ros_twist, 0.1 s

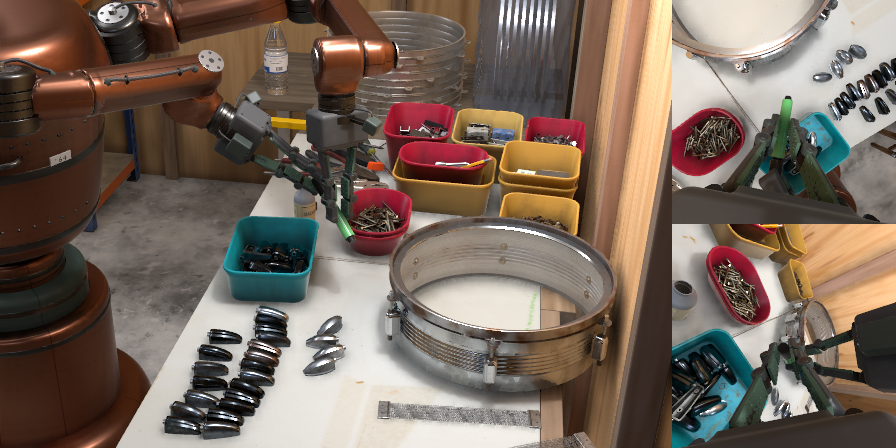R 544 415 188, 54 63 -55, 48 31 82, 18. L 619 420 160, 11 -4 -99, -5 -100 3, 18. Camera 1869 -443 941, -73 50 -47, 56 83 0

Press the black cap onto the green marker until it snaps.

right_twist: {linear: {x: 0.007, y: 0.000, z: -0.005}, angular: {x: 0.00, y: 0.00, z: 0.00}}
right_gripper: {position: 0.000}
left_twist: {linear: {x: -0.007, y: -0.001, z: 0.001}, angular: {x: 0.00, y: 0.00, z: 0.00}}
left_gripper: {position: 0.000}
